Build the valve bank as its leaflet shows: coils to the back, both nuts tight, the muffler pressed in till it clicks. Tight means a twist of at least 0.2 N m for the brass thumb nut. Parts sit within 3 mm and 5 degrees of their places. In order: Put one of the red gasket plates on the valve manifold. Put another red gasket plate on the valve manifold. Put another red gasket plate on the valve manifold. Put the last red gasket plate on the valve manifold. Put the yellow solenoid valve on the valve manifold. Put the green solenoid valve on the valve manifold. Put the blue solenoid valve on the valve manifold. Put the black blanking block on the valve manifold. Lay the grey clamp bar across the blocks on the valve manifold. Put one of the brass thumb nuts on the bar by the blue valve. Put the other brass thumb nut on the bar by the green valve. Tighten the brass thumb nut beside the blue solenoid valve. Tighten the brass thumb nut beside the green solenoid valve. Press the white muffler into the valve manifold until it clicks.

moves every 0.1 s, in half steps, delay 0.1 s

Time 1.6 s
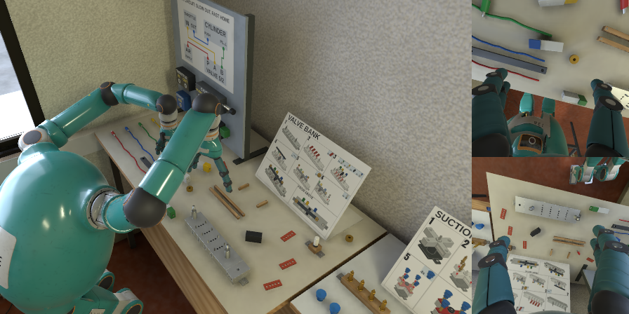C537 R485680464500600500423500563126t500425646i512574647m488574647e454650402 L445723542501600499577499436126t500575645i512426647m488426647e383677583

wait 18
R502502499t500501500i500499500m500499500 L499500503
R513514496500496500500t500509500i500491500m500491500 L488500517
R530528492500488500500t500512500i500488500m500488500 L476502537
R551550486500478500500t500511500i500489500m500489500 L460502564
R568568480500468500500t500508499i500490499m500490499 L448504588
R577576475500460500500t500507500i500489500m500489500 L441504601
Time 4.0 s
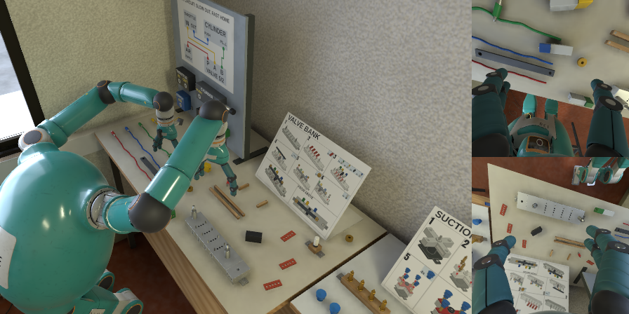C537 R493688461500600500416499554106t500437646i512561647m488561647e460657400 L438723552501600499577499436126t500575645i512426647m488426647e372679592

R581578475499456498500t500506500i500489500m500489500 L439504602501500502500
R583580474499450498500t500506500i500488500m500488500 L437504603
R585582474499448498500t500507499i500489496m500489496 L438504600
R583580474499448498500t500508500i500489492m500489492 L447504587499500503500
R581580475499446498500t500508500i500491490m500491490 L458504568
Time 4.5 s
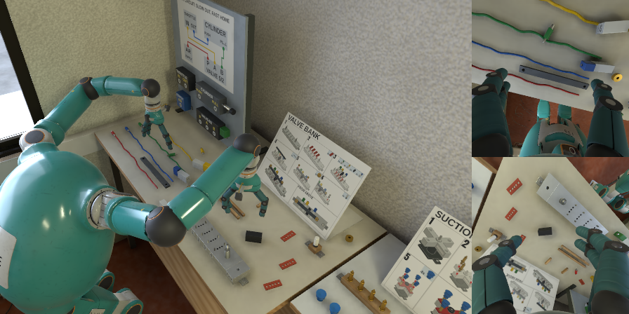C537 R515710455499600500401499512078t500448645i512543645m488543645e467665400 L422724580501600500577499436126t500575645i512426647m488426647e350682603

R582580473499448498500t500509497i500495493m500495493 L473508545
R582582473499450498500t500509493i500497494m500497494 L484512526
R583580474499454498500t500509490 L495510512
R581578475499460498500t500505493i500499498m500499498
R569570477501468497500t500504495
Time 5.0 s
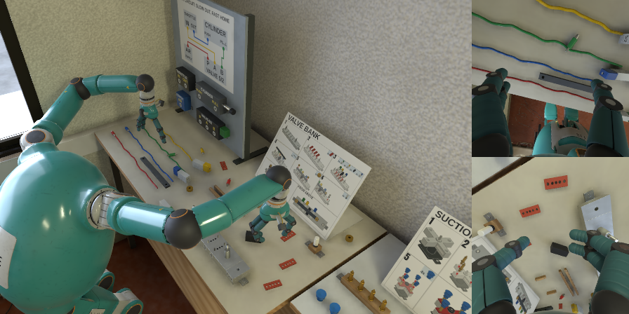C537 R537731449499600500406499466056t500462638i512535634m488535634e478673406 L416726588500600500577500436126t500575645i512426647m488426647e345684605

R556558481501478497500t500502500i500499500m500499500
R537542489499488498500t500502502i500496499m500496499
R520530495t500500499i500500501m500500501
R507516496t500500497i500501500m500501500
hold
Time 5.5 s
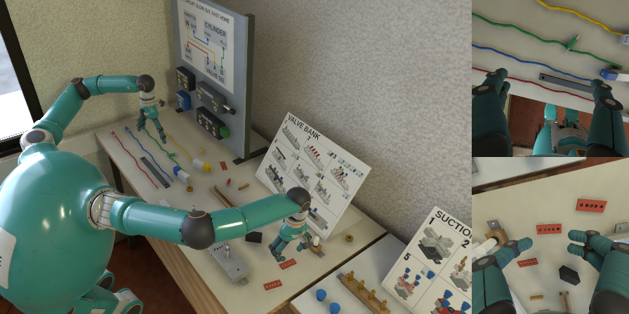C537 R548744445499600500412499453052t500465636i512533634m488533634e483678410 L416726588500600500577500436126t500575645i512426647m488426647e345684605

hold
hold
R499512503
R500524504
R500536509500498500500
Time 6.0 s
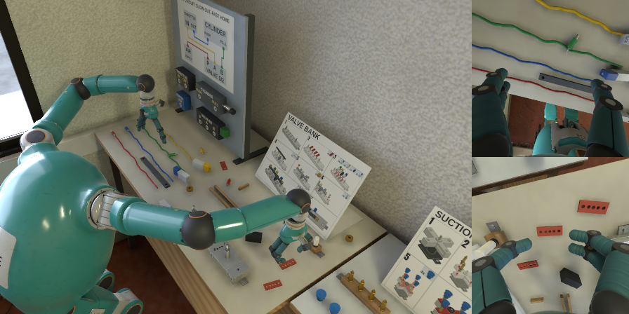C537 R548746446500600500411500453053t500464633i512535634m488535634e483678410 L416726588500600500577500436126t500575645i512426647m488426647e345684605

R498542510
R498542505
R500536500
R500528500
R500520500
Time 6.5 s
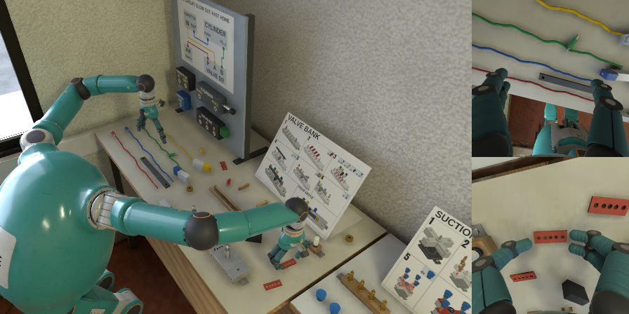C537 R548756447500600500412500453053t500464633i512535634m488535634e485680411 L416726588500600500577500436126t500575645i512426647m488426647e345684605

L498500501
R500502500
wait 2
R500502500
R500506500
R500508500
R500500500
hold
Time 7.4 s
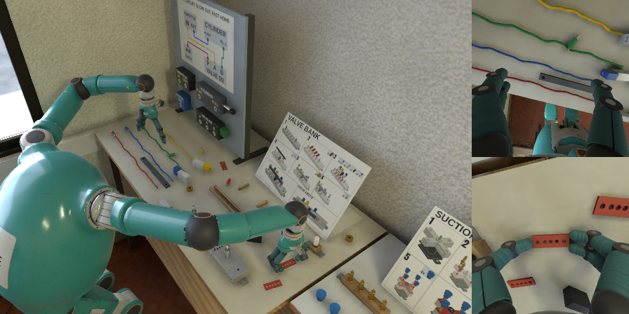C537 R548758447500600500412500453053t500464633i512535634m488535634e485681411 L416726588500600500577500436126t500575645i512426647m488426647e345684605

Rt500500501
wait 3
Rt500503497i500496497m500495497
R500502500t500505496i500495497
Ri500495497m500495497
R500502500t500501499i500496499m500501500
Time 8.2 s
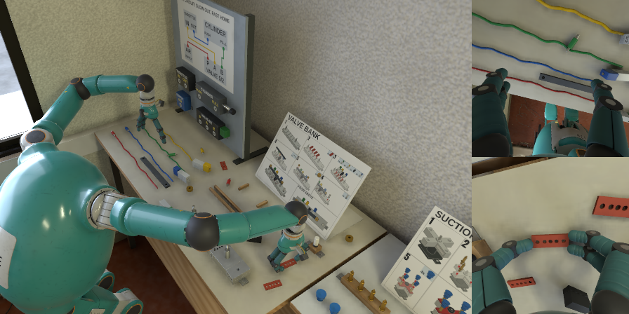C537 R548758447500600500412500453047t500467631i512531631m488531631e485681411 L416726588500600500577500436126t500575645i512426647m488426647e345684605

Rt500499502i500500499m500500499
Rt500502502i500498500m500499500
Rt500503501m500498500
Rt500503499i500497499m500497499
R500502500500498500500t500503498
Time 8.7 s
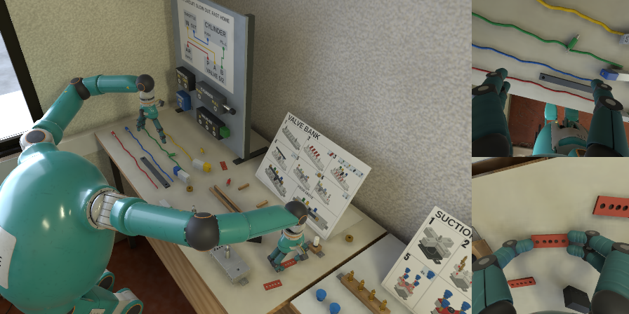C537 R548758447500600500412500453048t500467632i512532632m488531631e485681411 L416726588500600500577500436126t500575645i512426647m488426647e345684605

hold
R500498500500500500500t500504498
R500480500
R498458501
R487430502
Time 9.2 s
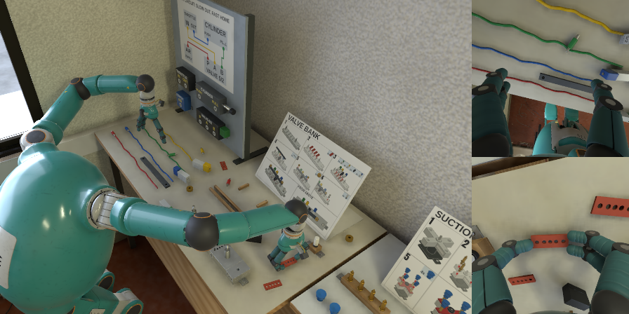C537 R548754447500600500412500452048t500466631i512531631m488531631e484679411 L416726588500600500577500436126t500575645i512426647m488426647e345684605

R470410506
R439416512500498500500
R411438519500494500500
R394460521500492500500
R386478523501492502500e440460465
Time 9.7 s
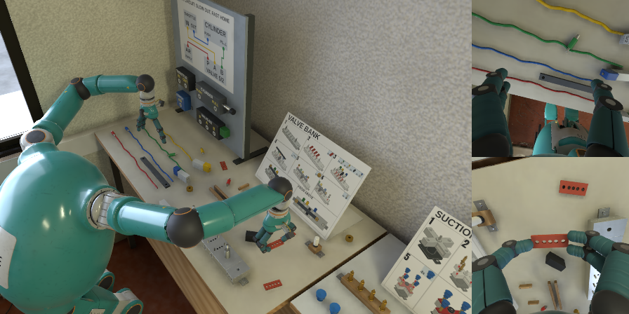C537 R530735450501600500414501449048t500466631i512531631m488531631e472667403 L416726588500600500577500436126t500575645i512426647m488426647e345684605

R383488525501492502500e444470468
R381492525501490502500
R385500524501490502500
R393512522499492503500
R421534517
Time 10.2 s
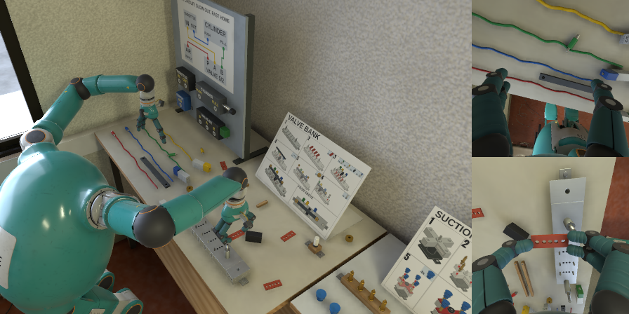C537 R499734456502600499418501442048t500466631i512531631m488531631e457659396 L416726588500600500577500436126t500575645i512426647m488426647e345684605

R450552511
R476552505
R492538502
R500520500
R500506500
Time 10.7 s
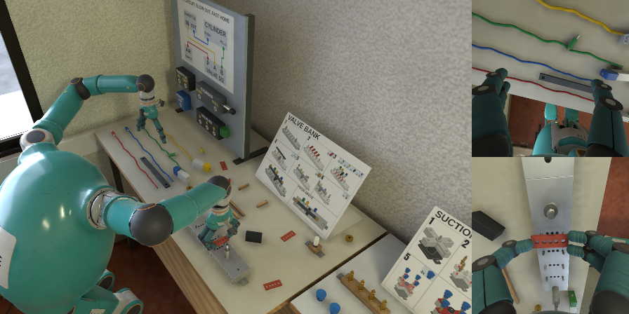C537 R492745457500600499418500442048t500466631i512531631m488531631e458659397 L416726588500600500577500436126t500575645i512426647m488426647e345684605

hold
hold
R499502498
R498506496500498500500
R498510496
R498510496500498500500e500506496
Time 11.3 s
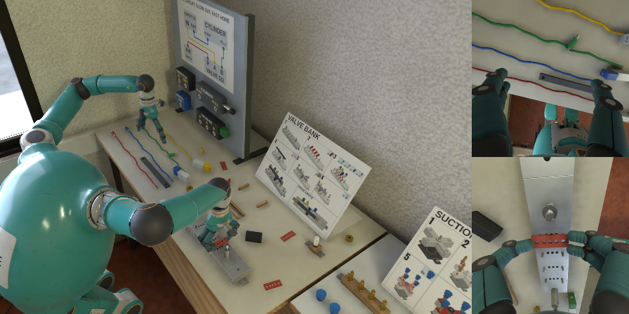C537 R492746457500600499419500441048t500466631i512531631m488531631e458659397 L416726588500600500577500436126t500575645i512426647m488426647e345684605

R498510496
R499510498
R500512500499500498500
R498512501
R500512500
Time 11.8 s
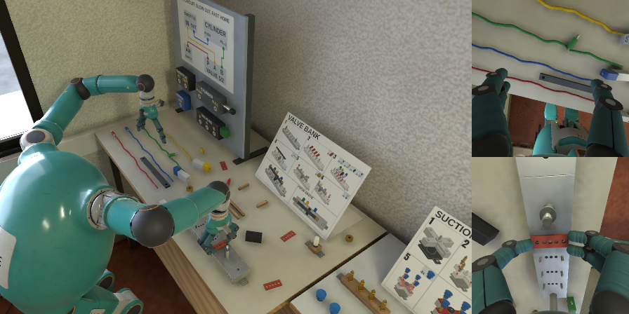C537 R491749457501600499419500441048t500466631i512531631m488531631e458660397 L416726589500600500577500436126t500575645i512426647m488426647e345684605

R500510500
R500510500
R500510500
hold
R500500500
hold
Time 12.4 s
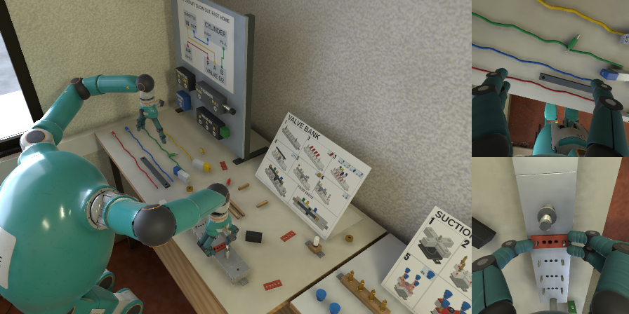C537 R491751457501600499419500441048t500466631i512531631m488531631e459660397 L416726588500600500577500436126t500575645i512426647m488426647e345684605

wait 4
Rt500503500i500499500m500498500
R502498499t500501500i500499500m500499500
Rt500498502i500501501m500501501
Rt500497503i500503503m500503503
R500500500t500495506i500506506m500505506
Ri500505506m500505506
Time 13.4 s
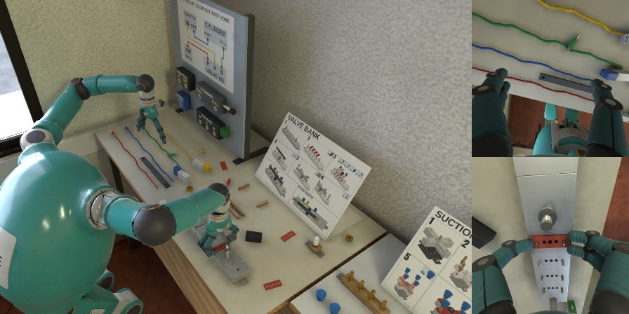C537 R491750457501600499419500441052t500464633i512533633m488533633e459660397 L416726588500600500577500436126t500575645i512426647m488426647e345684605

Rt500495504
Rt500495502i500502503m500503503
Rt500497500i500503502m500503503
Rt500500499i500503502m500504503
Rt500501500i500503502
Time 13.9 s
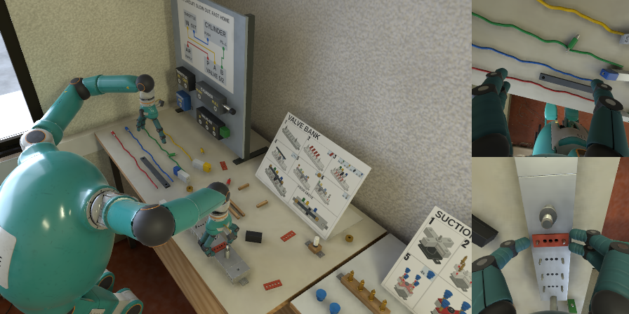C537 R492749457501600499419500441059t500460637i512536638m488536637e459660397 L416726589500600500577500436126t500575645i512426647m488426647e345684605

R497504499t500501500i500504501m500504502
R499498498i500504501
R502488495i500501500m500505502
R513482482i500499499m500501500
R531484458500504500500m500499499
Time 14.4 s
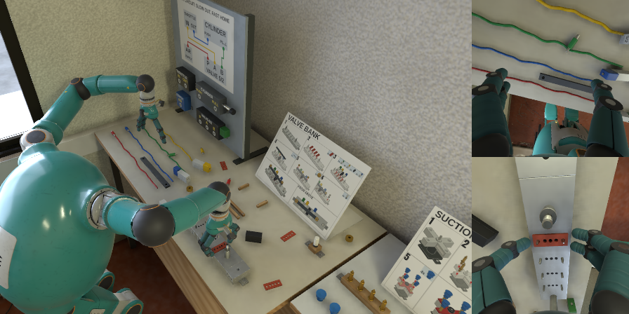C537 R492748456501600499419500441061t500461637i512539639m488539639e457659396 L416726588500600500577500436126t500575645i512426647m488426647e345684605

R549492433500510500500
R564496417500516500500i500499500m500499499
R572498411501520502500e491506491
R578498414500520500500e505512493
R579500430500520500500e521514501
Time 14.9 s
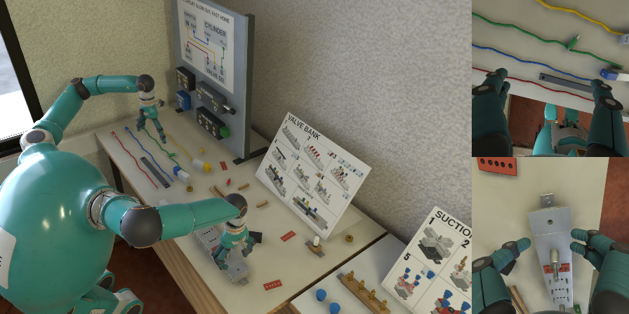C537 R508746436500600500412500452059t500462637i512537638m488538638e454659394 L416726588500600500577500436126t500575645i512426647m488426647e345684605

R574500450500518500500e530516507
R562502472499512498500
R549500487499508498500
R545500496500506500500
R549504500500506500500
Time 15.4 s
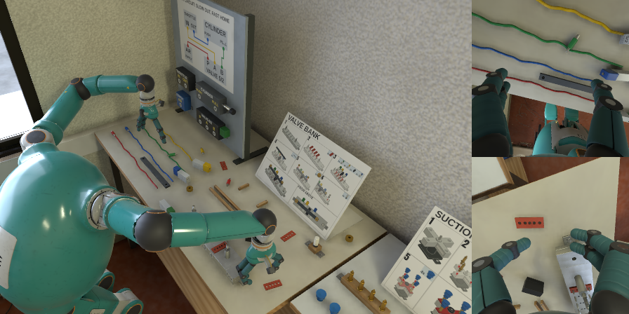C537 R525746427500600500407500463059t500462637i512537638m488538638e462664397 L416726588500600500577500436126t500575645i512426647m488426647e345684605

R547508501499506498500
R534514501
R518514500
hold
hold
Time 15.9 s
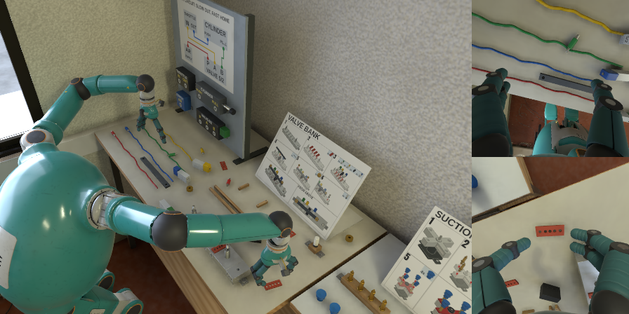C537 R534749427500600500406500466059t500462637i512537638m488538638e468667399 L416726588500600500577500436126t500575645i512426647m488426647e345684605

hold
R500512500t500503497i500499498m500498498
R500526500t500503500i500498500m500497500
R498536501t500501500i500498497m500498497
R500536500500498500500t500500501i500499500m500499500
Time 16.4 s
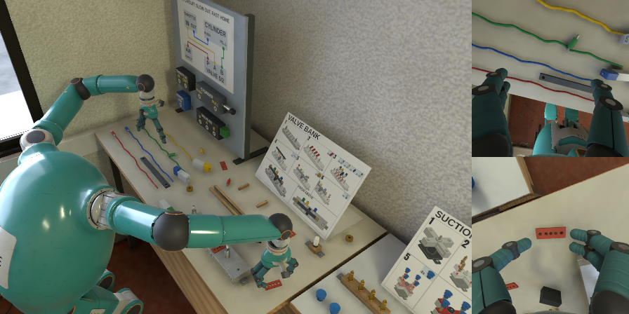C537 R534752427500600500406500466055t500464635i512536637m488536637e469668400 L416726588500600500577500436126t500575645i512426647m488426647e345684605

R500528500t500502500i500498499m500498499
R500520500t500501498i500501500m500501500
Rt500501500i500499499m500499499
Rt500503499i500497498m500497498
R500504500
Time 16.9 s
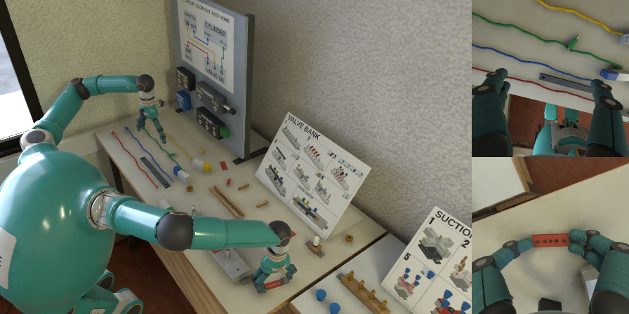C537 R534758427500600500406500465052t500465635i512534636m488534636e471669400 L416726588500600500577500436126t500575645i512426647m488426647e345684605

Rt500503499i500497499m500497499
Rt500501499m500499499
hold
R500500500t500502499i500499499m500499499
Ri500499498m500499499
Rm500498499
R500500500t500501499m500498498
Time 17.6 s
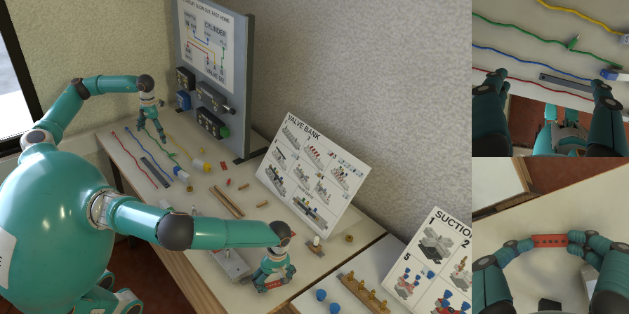C537 R534758427500600500406500465047t500467633i512532633m488532633e471669401 L416726588500600500577500436126t500575645i512426647m488426647e345684605

Rt500501499i500498499
Rt500502499i500498499
R500496500t500503499
R500478500i500498499m500498499
R498456501i500498498
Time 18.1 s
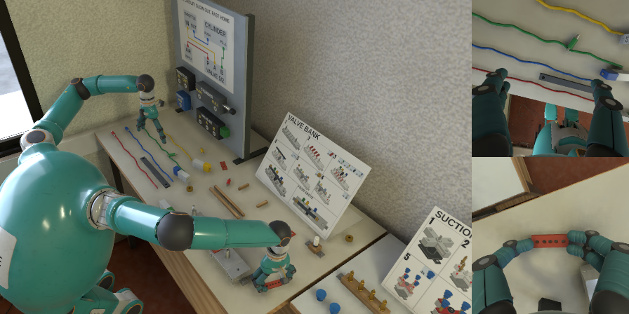C537 R534756427500600500406500465047t500467632i512532632m488531632e470668400 L416726588500600500577500436126t500575645i512426647m488426647e345684605

R497424504e480488487
R492400511e476486487
R475404530t500503498i500497499m500498499e475482490
R456422555501498502500
R440452577501496502500
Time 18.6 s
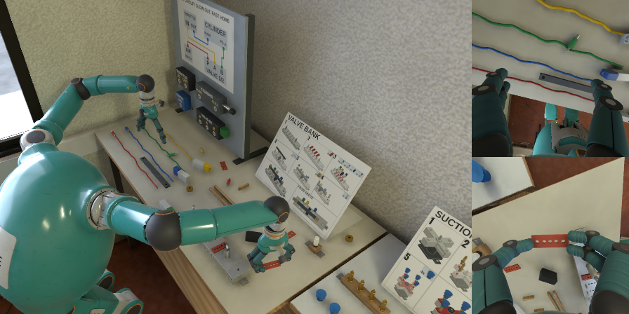C537 R529734434500600500407500464048t500467632i512532631m488531632e464664398 L416726588500600500577500436126t500575645i512426647m488426647e345684605

R428480589501494502500
R422494594501494502500e496496502
R422500594500494500500e506502504
R422502594500492500500e518506509
R422500594501492502500e527510514
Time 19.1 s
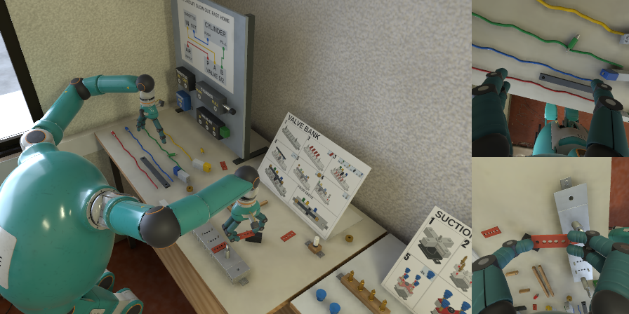C537 R508731458501600499409501459048t500467632i512532631m488531632e463662398 L416726588500600500577500436126t500575645i512426647m488426647e345684605

R416500593502492504500e534516519
R415502589501492502500e544524525
R411502586501492502500e557536530
R409502583501490502500
R408500581501490502500
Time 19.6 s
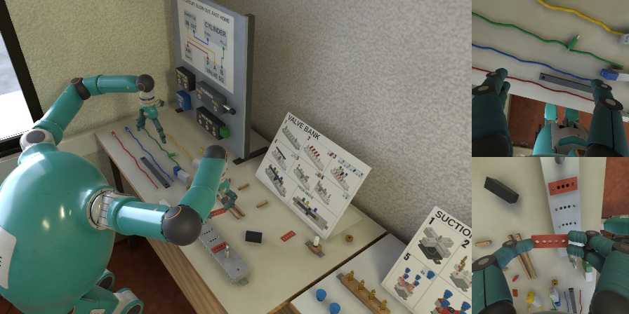C537 R484731481501600500413500451048t500467632i512532631m488531632e477671407 L416726588500600500577500436126t500575645i512426647m488426647e345684605

R405502578501492502500
R401502576501494502500e591598620
R399500575501494502500e573582647
R398500573501492502500e549558661
R394500570501492502500e524528662
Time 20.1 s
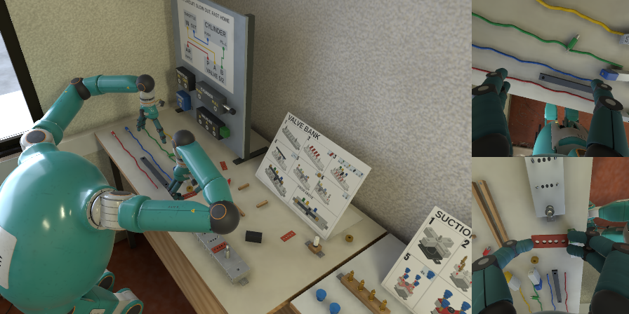C537 R458731501501600500416501445048t500467632i512532631m488531632e498693442 L416726588500600500577500436126t500575645i512426647m488426647e345684605

R395500568501494502500e502496653
R396500565501494502500e485474641
R409502556499494503500e474476622
R424500549e472484601
R448500535501498502500e476494570
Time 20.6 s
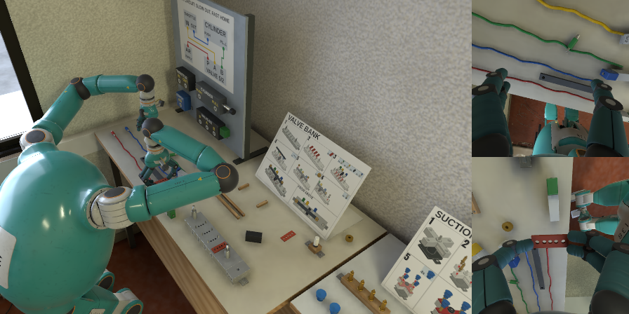C537 R432730517501600500419500441048t500467632i512532631m488531632e494689478 L416726589500600500577500436126t500575645i512426647m488426647e345683605

R466500521
R485498510
R495500503
hold
hold
hold
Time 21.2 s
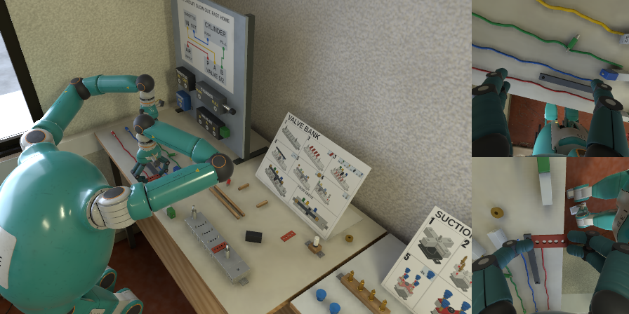C537 R427731520500600500420500440048t500467632i512532631m488531632e492689484 L416726588500600500577500436126t500575645i512426647m488426647e345684605

B500498500
B500494500
B499490500
B499486500
B499483500
B499479500
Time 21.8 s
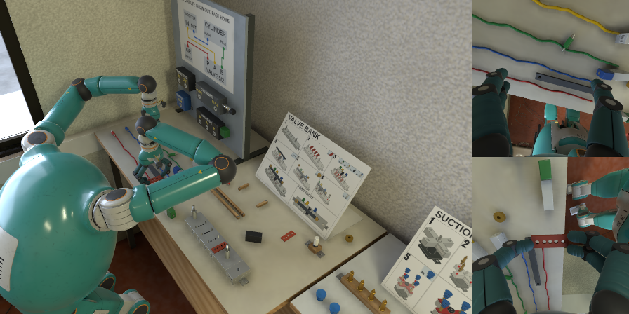C537 R431730517500600500420500440048t500467632i512532631m488531632e496689480 L420726585500600500577500436126t500575645i512426647m488426647e349684601

B498476500
B498473500
B498470500
B498468500
B498466500
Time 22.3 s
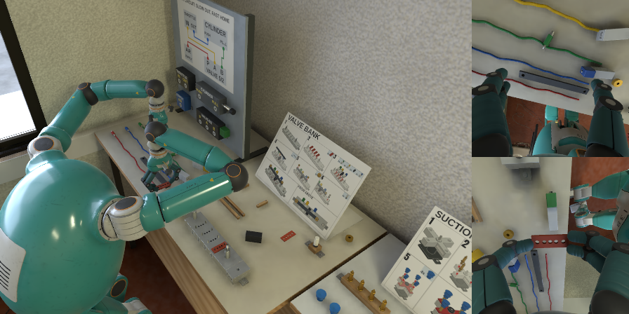C537 R441730507500600500420500440048t500467632i512532631m488531632e507689470 L430726575500600500577500436126t500575645i512426647m488426647e360684590

B498464500
B498463500
B498462500
B498462500
B498461501
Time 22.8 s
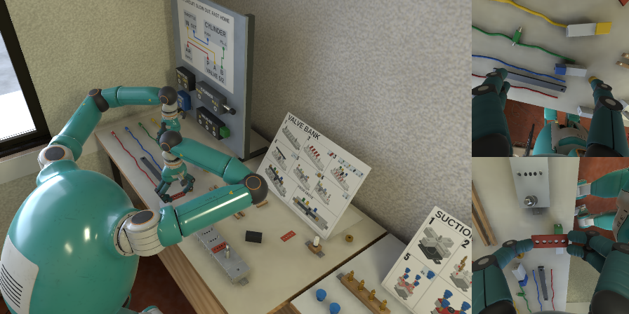C537 R456730493500600500420500440048t500467632i512532631m488531632e522689456 L445726562500600500577500436126t500575645i512426647m488426647e375684577

B498462501
B497463500
B497464500
B498466500
B498468500
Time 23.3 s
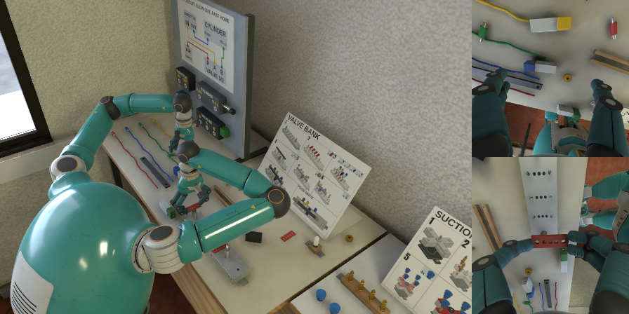C537 R470730479500600500420500440048t500467632i512532631m488531632e536689442 L459726548500600500577500436126t500575645i512426647m488426647e389684563

B498470500
B499473500
B499477500
B499480500
B499483500
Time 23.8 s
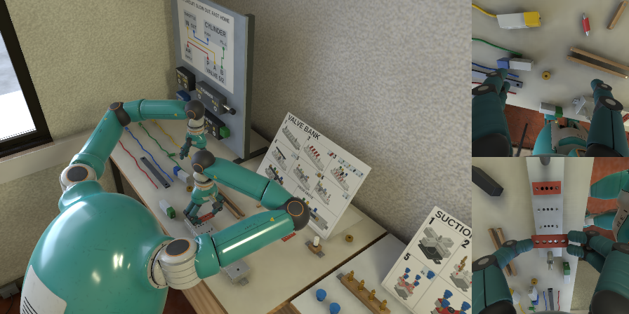C537 R482731469500600500420500440048t500467632i512532631m488531632e547689433 L470726538500600500577500436126t500575645i512426647m488426647e400684553

B499487500
B499491500
B499495500
hold
hold
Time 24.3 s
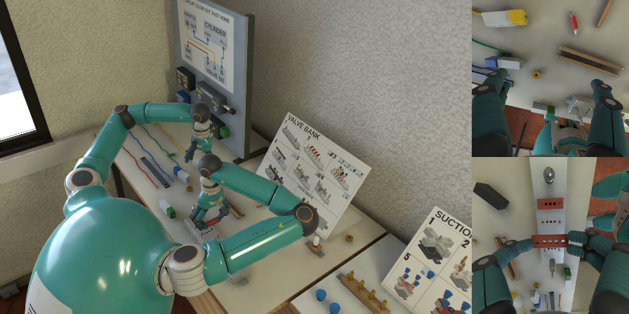C537 R485731465500600500420500440048t500467632i512532631m488531632e550689430 L474726534500600500577500436126t500575645i512426647m488426647e403684550

hold
hold
hold
R500518500t500503499i500496498m500497498 L505506515504502498500t500493500i500507500m500507500
R502538499 L511516535508506494500t500488500i500512500m500512500
